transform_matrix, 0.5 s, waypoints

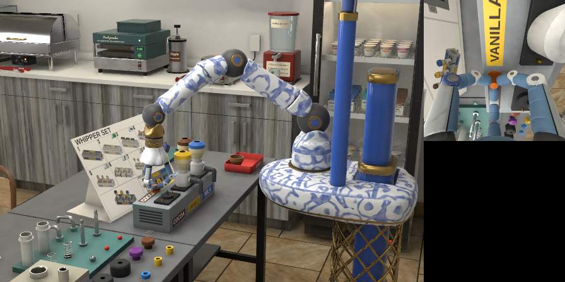R 512 323 96, 1 1 -100, -87 50 0, 12, tips 0 -14 132, 11 7 132, -13 7 133. Base. Camera -352 2005 818, 35 -89 -28, -93 -37 0
matrix: -0.500 -0.866 0.007 0.512 -0.866 0.500 0.011 0.323 -0.013 -0.001 -1.000 0.096; gripper: 0.012; thumb: 0.000 -0.014 0.132; index: 0.011 0.007 0.132; middle: -0.013 0.007 0.133
base: 0.000 0.000 0.000

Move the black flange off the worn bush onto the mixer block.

matrix: -0.573 -0.820 0.008 0.508 -0.820 0.573 0.011 0.325 -0.013 0.000 -1.000 0.127; gripper: 0.037; thumb: 0.000 -0.028 0.133; index: 0.024 0.014 0.132; middle: -0.024 0.014 0.133
